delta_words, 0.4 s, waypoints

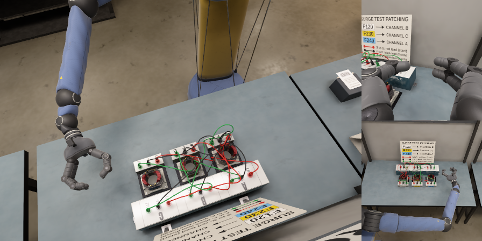R -335 761 165, 53 9 -85, -85 3 -52, 50, tips 0 -37 160, 15 35 161, -15 35 162. Base. Camera 992, -4 89 46, 100 5 0

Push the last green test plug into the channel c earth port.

R left 11 up 25 away 9 tipaway 0 close 1t500500501i500500500m500500500 B500500500
